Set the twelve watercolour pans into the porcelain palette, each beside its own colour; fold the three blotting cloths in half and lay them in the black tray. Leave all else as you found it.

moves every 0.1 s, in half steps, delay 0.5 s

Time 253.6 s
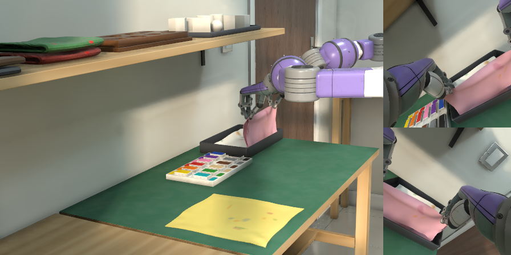C513 R570599761477596514418472550000t517532624i523544624m506543623r490543556e673551769 L545600719476596514582528450000t516462623i524453625m506454624r490457556e572559624

R471532519499500498500 L469530519
R467534520 L467534520
R465534521 L467534520
R465534521500500500500 L467534520499500498500
R466534523 L465534521
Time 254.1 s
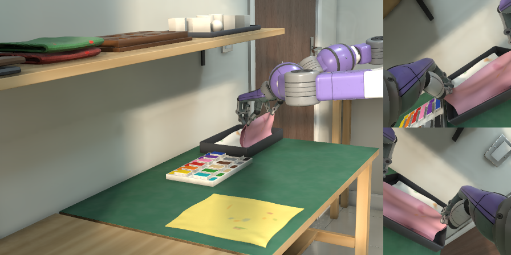C513 R568606762477596514418473550000t517532624i523544624m506543623r490543556e671554768 L542606721476596514582528450000t516462623i524453625m506454624r490457556e573562625

R468534522499500498500 L467534520e505512528
R467534520 L467534520
R467534520 L467532520500500500500
R467532520 L467530520
R475528517500500500500 L476526514
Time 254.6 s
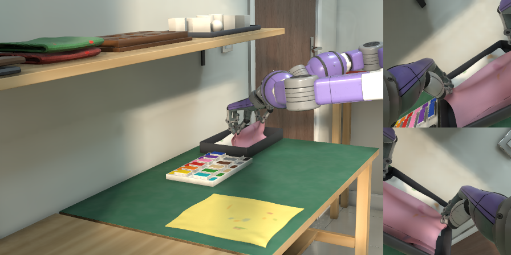C513 R559615767478597514418474550000t517532624i523544624m506543623r490543556e664559765 L534615726478597513582525449000t516462623i524453625m506454624r490457556e574566631

R482520510 L483520511500500500500
R490508506 L490508506
L496504502500500500500
R500500500
hold
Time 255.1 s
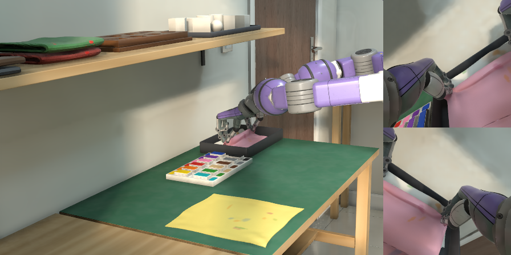C513 R551623773479597513417475550000t517532624i523544624m506543623r490543556e656565760 L525623731479597513583525449000t516462623i524453625m506454624r490457556e576570639

L500500500
hold
hold
hold
hold
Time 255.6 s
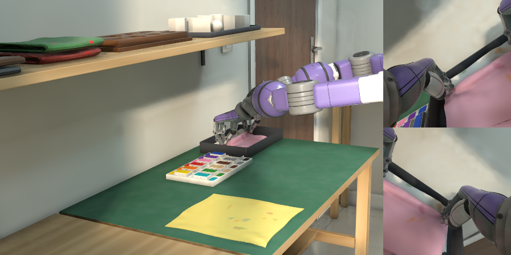C513 R549625773479597513417475550000t517532624i523544624m506543623r490543556e653566757 L524625732479597513583525449000t516462623i524453625m506454624r490457556e578572642

hold
R497500503 L498500501
R492500506 L495500504
R486500508 L492498506
R484498509 L492498506
R486498508 L491498504
R492498506 L495498504
R495500504
L498500501
hold
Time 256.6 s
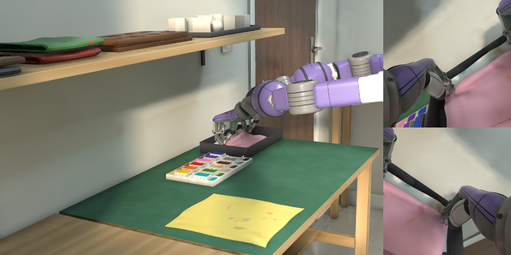C513 R548625775479597513417475550000t517532624i523544624m506543623r490543556e652567756 L523625733479597513583525449000t516462623i524453625m506454624r490457556e578572644

hold
hold
hold
hold
hold
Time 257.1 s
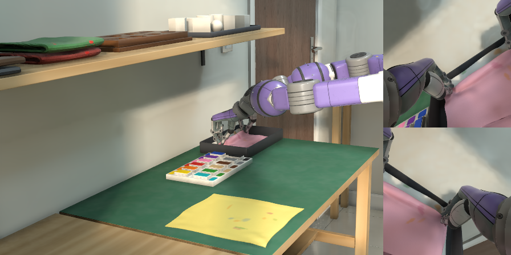C513 R546625776479597513417475550000t517532624i523544624m506543623r490543556e649567754 L522625734479597513583525449000t516462623i524453625m506454624r490457556e579572645

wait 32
R500494500 L498492501
R500488500 L497482503
R502484499 L495476504
R502486499 L495480504
L496488502
hold
R500500500
hold
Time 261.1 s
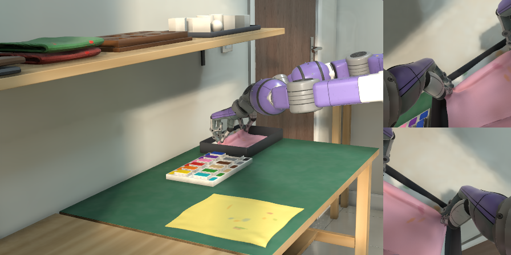C513 R546623776479597513417475550000t517532624i523544624m506543623r490543556e650566755 L521622734479597513583525449000t516462623i524453625m506454624r490457556e578571645

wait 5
R502504499497500499500 L502504499499500498500
R503508497497500497500 L504510498
R507512495498500494500 L506516498497500497500
R508514494498500494500 L505520496496500495500
R508512494496500495500 L507518495498500494500
R508510494495500493500 L509514496498500494500e500496500
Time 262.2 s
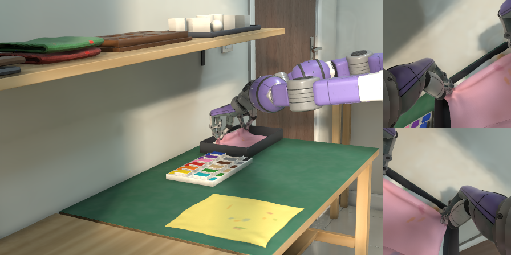C513 R546622776479597513417475550000t517532624i523544624m506543623r490543556e650565755 L521620734479597513583525449000t516462623i524453625m506454624r490457556e578570646

R508506494495500493500 L508508494495500493500
R508504494497500493500 L508504494494502492500
R507504497498500494500 L508504494
R506502498498500496500 L505504496498500496500
hold
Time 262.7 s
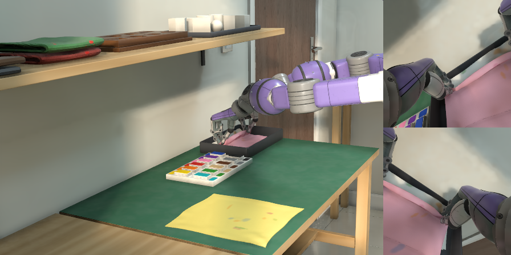C513 R548625774483598510416480551000t517532624i523544624m506543623r490543556e650566755 L522625733483598511583520449000t516462623i524453625m506454624r490457556e579571646

L502502499
R500500500 L502500499497500499500
L500500500
L501500502500500500500
L500500500
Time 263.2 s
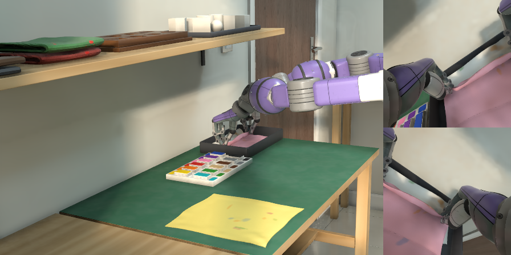C513 R550626773488599508416486552000t517532624i523544624m506543623r490543556e650565755 L524626732488599508584515448000t516462623i524453625m506454624r490457556e579570646

hold
hold
hold
hold
hold
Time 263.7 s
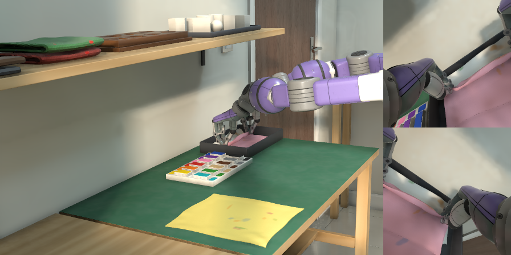C513 R550626773488599508416486552000t517532624i523545624m506543623r490543556e650565755 L524626732488599507584514448000t516462623i524453625m506454624r490457556e579570646

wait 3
R494498502501500502500 L495500504501500502500
R490496506502500504500 L488498507502500506500
R483494511505500507500 L483494511506500508500
R479494513506500508500 L479494513506500508500
R482494510506500508500 L479494513505500507500
R488494507503500507500 L484496509502500506500
R493496505
L498500501501500502500
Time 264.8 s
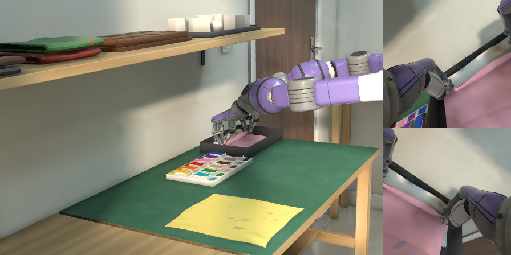C513 R548625774486599508416484552000t517532624i523545624m506543623r490543556e650566755 L523625733486599509584517448000t516462623i524453625m506454624r490457556e579570647

hold
hold
Rt504543478m497484488 Lt505461478m497519487
Rt503536485i496489494m498491493r500499502 Lt504468485i494514493m498513492r500501502
Rt500519495i499501499m500503499r500499505 L500498500t501486496i499499500m499500498r500501505
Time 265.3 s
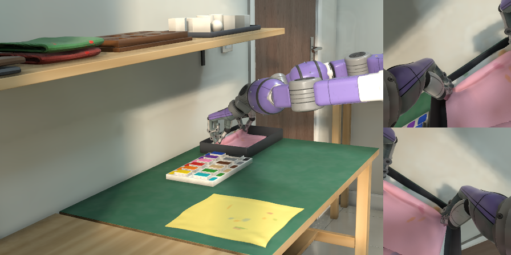C513 R545623776481597512417478551000t517532624i523544624m506543623r490543556e648566753 L519624735481598511583522449000t516462623i524453625m506454624r490457556e581571650

Rt498506500i502513503m500512502r500496507 Lt499499501i500492501m500491501r500502509
Rt498504500i501511501m500512501r500498507 Lt499501501i500492500m500491501r500502508
Rt498502500i500508500m500511501r500499506 Li498493499m501492501r500501505
Ri500503499m500505500 Lt499503500i499496499r500500503
Ri500499500m500500501 Lt500501500i499499500m500499500r500500501
Rt500496500i500502500m500502500 Lt500503500i500499501m500499500
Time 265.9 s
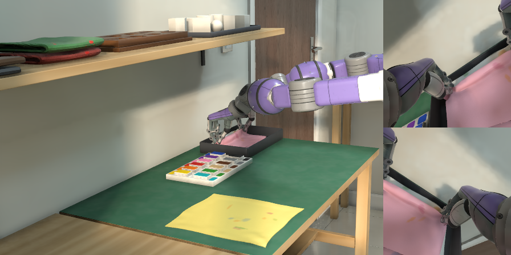C513 R545624776481597512417478551000t517535624i523548625m506547624r490542559e648566753 L519624735481597512583522449000t516461624i525450626m506451625r490458559e580571649

R500498500m500502500 Lt500504500i500498501m500498500
Rt500497500m500502500 L500498500t500503500
R500498500t500495500i500505500m500505500 Lt500506500i500495500m500495500
R502498499m500504500 L500498500t500504500
hold
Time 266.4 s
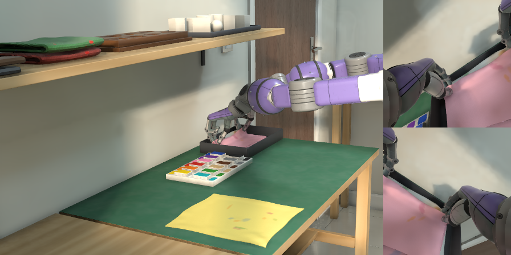C513 R545624776481597512417477551005t515538624i524557625m506558625r490540566e648566753 L519624735481597512583522449006t515463624i523442625m506442626r490460566e580571649

hold
hold
Rt500498500i500502500m500502500 Lt500502500i500498500m500498500
L500498500
hold
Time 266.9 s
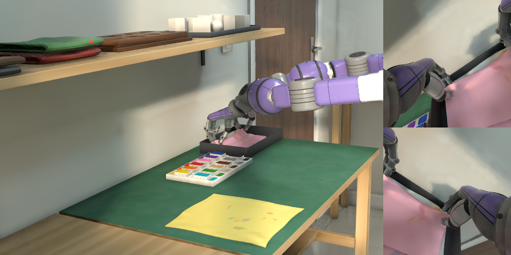C513 R545623776481597512417477551017t515531624i524563625m506563625r490540566e648566753 L519624735481597512583522449017t515469624i523437626m506437626r490460566e580571649

hold
R500498500t500497500i500502500m500502500 L502498499t500502500i500498500m500498500
R499490498 L503492501t500503500
R500482496499500498500t500497500i500503500m500502500 L503482501t500502500
R502474495t500495500i500505500m500504500 L507474501499500498500t500505500i500495500m500495500
R507472491498500496500t500497500i500503500m500503500 L512472497498500496500t500502500i500498500m500498500
R514476488498500496500t500493500i500507500m500508500 L518476492498500494500t500507500i500493500m500493500
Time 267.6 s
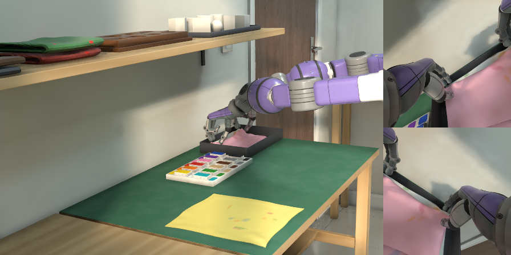C513 R545623776481597512417477551022t515529624i524565625m506566625r490540566e648566753 L519623735481597512583522449022t515471624i523435626m506435626r490460566e580571649

R522484485498500494500t500498500i500502500m500503500 L525482487496500495500t501502500i500499500m500499500
R527490482495500493500t500493500i500507500m500507500 L530490483495500493500t501507500i500494500m500494500
R529494481495500493500t501498500i500502500m500501500 L531494481495500493500t500501500i500499500m500499500e489486472
R524498484495500493500t501493500i500507500m500507500e514484514 L526496485497500493500t500506500i500493500m500493500e493486477
R517498489t500493500i500506500m500506500 L517496489t500508500i500492500m500492500
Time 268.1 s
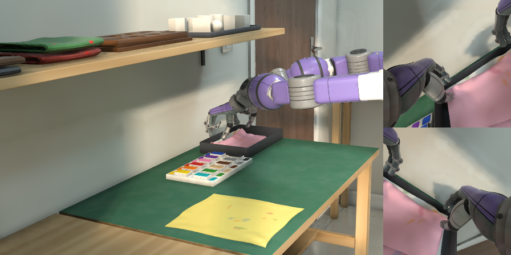C513 R546618775482598511417479551031t515524624i524570625m506570625r490540566e649563754 L520619735482598511583521449030t514476624i523430626m506430626r490460566e579568648

R508498494 L510498494
R504500500499500498500
Rt500499500
hold
hold
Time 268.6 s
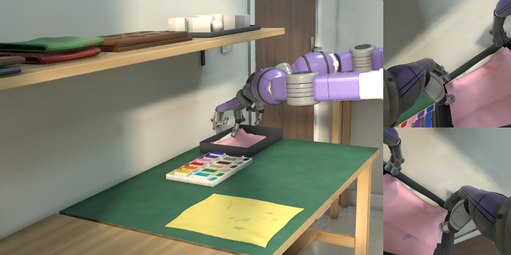C513 R552616771487599508416485552044t515518624i524577625m506577625r490540566e654559758 L528616731487599508584515448041t515481624i524425626m507425626r490460566e577565642

hold
hold
hold
hold
R501518502 L500516504
R502534504 L499534509
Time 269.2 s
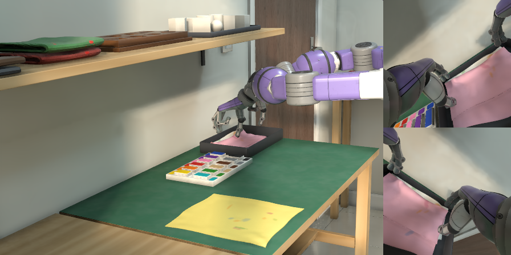C513 R553616770488599507416486552056t515511624i524582625m506582625r490540566e654558759 L529616730488599508584514448056t515489624i524418626m507418626r490460566e576565641

R500544504 L499544509
R499542503 L498540505
R500534500 L500532500
R502528499 L499524498500500500500
R500518500 L500518500
R500512500 L500510500
R500508500 L500504500
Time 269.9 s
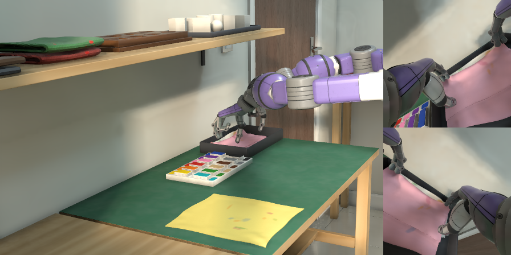C513 R553622771488599507416486552056t515511624i524582625m506582625r490540566e654561759 L529622732488599508584514448056t515489624i524418626m507418626r490460566e577568643

L500504500
R500508500
hold
hold
R500504500t501499500
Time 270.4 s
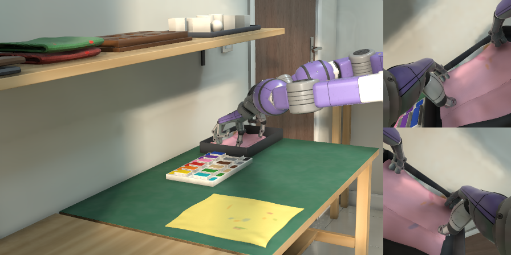C513 R553627771488599507416486552056t515511624i524582625m506582625r490540566e653565758 L529627732488599508584514448056t515489624i524418626m507418626r490460566e578571644

R502502499 L502502499
R506502498 L503502497
R508504494 L507502495
R510504494 L508504494
R512504493t501498501 L510504494t500502500
R509504496
hold
Rt500497500
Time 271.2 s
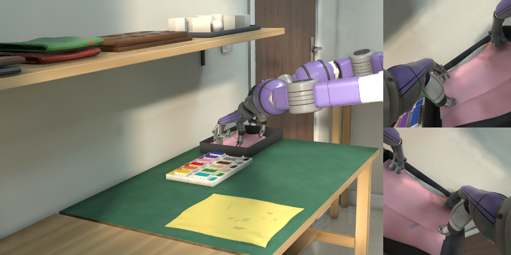C513 R554627770488599507416486552055t515512624i524582625m506582625r490540566e654565758 L529627731488599508584514448055t515488624i524418626m507418626r490460566e578571643

Lt500504501
Rt500496500
hold
Rt500496500 Lt501504500
L500504500
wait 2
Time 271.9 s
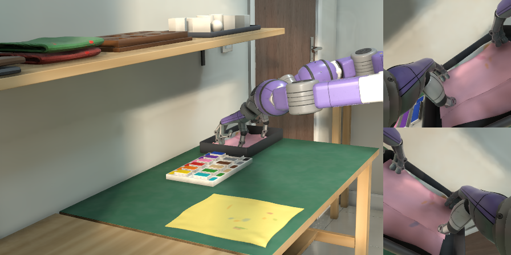C513 R556627769488599507416486552054t515513625i524582625m506582625r490540566e655564760 L531627730488599508584514448055t515488625i524418626m507418626r490460566e577571641

R497504503t500497500 L496504502
R493504505 L492504506
R490504506 L490504506t500502499
R490504506 L492504506
R492498506t500504500i500498500m500498500 L493500505t500498500
R499492503t500509500i500496500m500496500r500500499 L499492503t500499500i500498500m500498500
R514488492500500500500t500507500i500498500m500498500 L512488493500500500500e493486488
R531488481499500498500t500501500i500502500m500502500 L525486483499500498500
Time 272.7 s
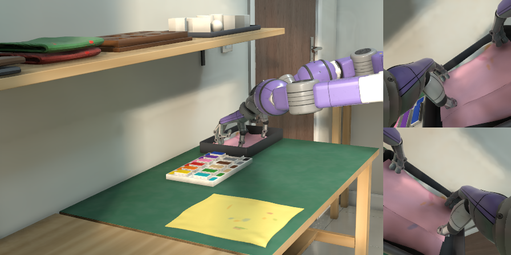C513 R555627770488599507416486552059t515508625i524582625m506582625r490540566e655564759 L530627731488599507584514448059t515492625i524418626m507418626r490460566e577571642

R537494478t500496500i500505500m500505500r500500501 L533494480t500499500
R534504482t500495500r500500501 L529506481
R519514488 L520514490
R507518495499500498500 L507516495
R500516500 L502516499
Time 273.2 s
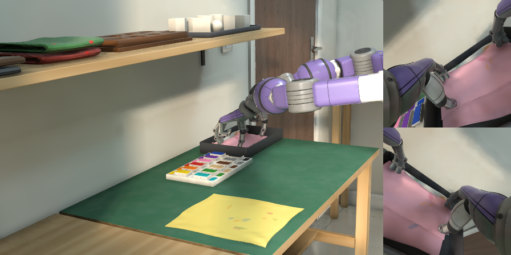C513 R556626769489599507416487552050t515514625i524579625m506579625r490540565e655563759 L531626730489599507584514448060t515491624i524416626m507416626r490460566e577570642

R500510500 L498512501
R500508500 L500508500
L500510500
hold
Lt500500501
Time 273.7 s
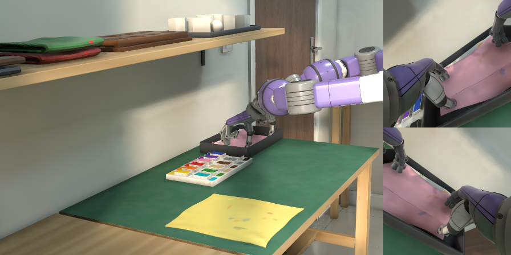C513 R561628766490599507415488552059t515510625i524584625m506584625r490540566e660563763 L536628727489599507584513448060t515491624i524416626m507416626r490460566e576570637

hold
hold
Rt500499500
hold
hold
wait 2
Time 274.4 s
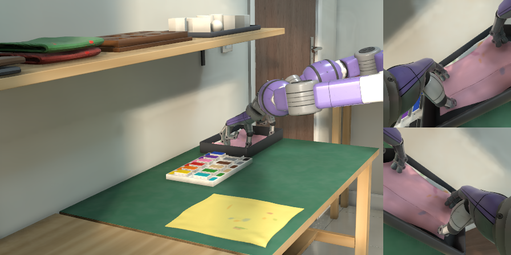C513 R561628766490599506415488552059t515510624i524584625m506584625r490540566e659563762 L536628727490599507585512448059t515490625i524416626m507416626r490460566e576571637

R498508501498500496500 L498510501497500497500t501501500
R498506501495500493500 L496510502494500492500
R496506502494500492500 L496508502494500492500
R496506502494500492500 L499508503495500493500
Rt500498500
R500504500t500502500i500497500m500497500 Lt500499500i500502500m500503500
R504504498t501511499i500494500m500495499r500500499 L502504499t500493499m500504499
R506504498t502525497i499488499m500489498r500500497 L505504496t502477497i499510499m499512498r500500498
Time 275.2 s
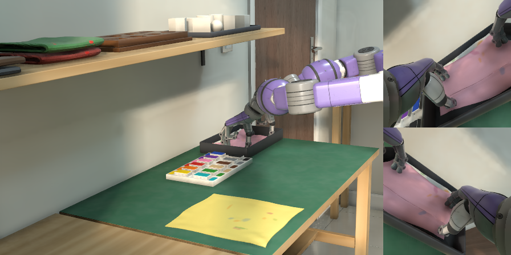C513 R561628766493600504415492552059t515510624i524584625m506584625r490540566e658563762 L536628727494600504585507448060t515491625i524416626m507416626r490460566e576571639

R506504498t503539490i498481497m499481496 L505504496t503461490i499519497m499519495r500500497
R505502496t503536488i498480496m499480495r500500497 L505504496t504459486i498523495m499522493
Rt501520493m500486497r500500497 Lt502475491i499517496m500516496r500500497
Rt499501502i500494500m500494501 Lt500496500i500508499m500508500r500500497
Rt498490506i501499501m500500503r500500497 Lt499507505i500504500m500503502
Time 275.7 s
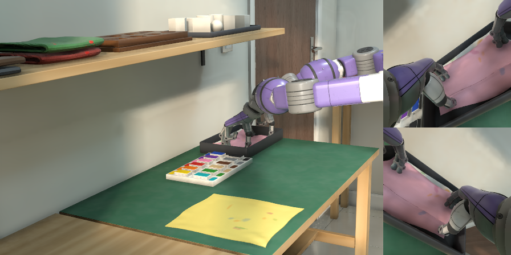C513 R562629765496600502415495552051t515514624i524580625m506581625r490540566e657563761 L536629727496600502585505448055t515488624i524418626m507418625r490460566e577570640

Rt498489505i501499501r500500497 Lt498510506i500503501m500501502r500500497
Rt499491504i501499501 Lm500501501
Rt499494502i501500501m501501501r500501498 Lt499506503i501501501m500500501r500499497
Rt499495502i500501501 Lt499504502
Ri500501501m500501502r500501500 Lt499504501m500500501r500499500
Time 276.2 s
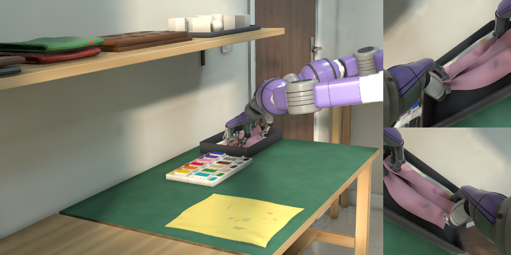C513 R562629765496600502415495552000t517547617i522562623m506561622r490540561e658563762 L537629726496600503585505448002t518454617i523436624m506438622r490460561e576571639

Rt500497501r500500502 Lt500503501r500500502
Rt500498501r500500503 Lt500503501r500500503
Rr500500504 Li500499501m500499501r500500503
Lr500500503
Rr500499503 Lr500501503
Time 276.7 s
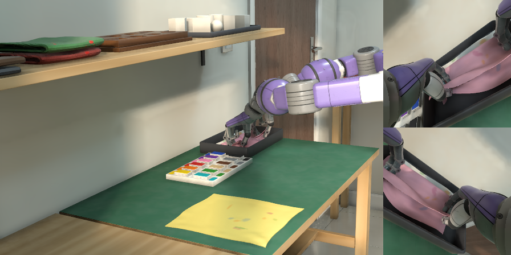C513 R562629765496600502415495552012t515535623i523561624m506562623r490541558e658563762 L537629726496600503585505448011t515464623i523438625m506439624r490459557e576571639

hold
hold
Rt500499500r500500501 Lr500500501
R499504503t500495501i501505501m501505501 Lt500504501i501496500m501496501r500500501
R497504503t500486501i501514501m501514501r500500502 L498504501t500514501i501486501m501485502r500500502
R495504504t500479501i501522501m500522501 Lt500522500i500479500m500477501r500500502
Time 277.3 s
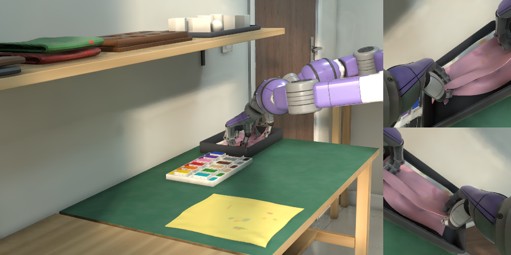C513 R562629765496600502415495552014t515532624i523561625m506562624r490541563e658563762 L537629726496600503585505448014t515468624i523438625m506439625r490459563e576571639

Rt500480500i500521500m500521501r500500502 Lt500521500i500480500m500478500r500500502
R496504502500500500500t500485499i500517499m500517500 L499504503t500517499i499485499m500482499
R496502502t500489499i500508499m500512500 Lt500512499i500494499m500488499
R496502502t500491499i500501500 L498502501t500509499i500499500
R496502502i500497500 L498502501i500502500
R496502502 Lt500499500m500500501
Rt500507500m500499500r500500499 Lt501484500i500506500m500507500r500500498
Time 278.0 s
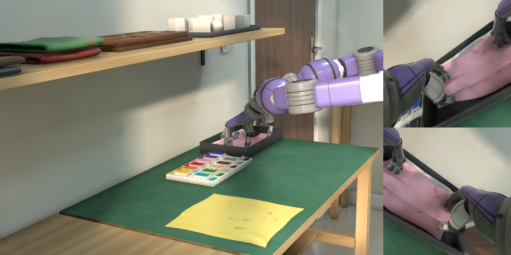C513 R562629766496600502415495552049t515516625i524581626m506579625r490540566e658563761 L537629726496600503585505448051t515486625i524419626m506420625r490460566e576571639

R498500501t501517500i499495500m500494500r500500497 Lt502471498i499512499m500514499r500500497
Rt501525498i499491500m500490499 L500500500t502465495i499516499m500517498
R498496501i499491500m500490499r500500497 L498496501t501477496i499513499m500513499r500500497
R500492500t500510499i500493500m500492500r500500497 L498490501t500492499i500508500m500509500r500500497
R499486498t499482502i501507500m500505501r500500503 L500486500t499503502i501505500
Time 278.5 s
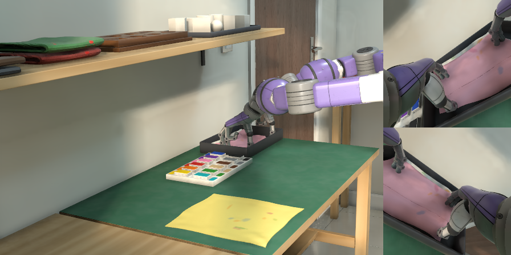C513 R561629766496600502415495552068t515504624i524586625m506589625r490540566e657563761 L536629727496600502585505448070t515497624i523414625m506409625r490460566e576571639

R500482500t499480502m500507501 L500482500t499506502i501502500r500500497
R500480500 L500482500t499505502i500502500m500502501e497484499
R500488500m500502500 L500488500t500504502m500501501r500499498
Lt499511502i500494501m500498501r500501506
Lt500515502i501488501m500492501r500501506
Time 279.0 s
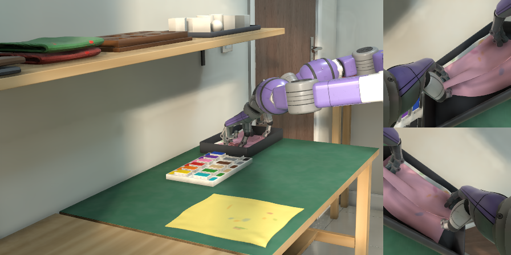C513 R561628766496600502415495552034t516528622i523576625m506579624r490540562e657563761 L536628727496600502585505448018t516462620i522432624m506427624r490460562e576570639

Lt500519501i501484501m500487501r500501506
Lt500516500i500486500m500487500r500499503
hold
hold
hold
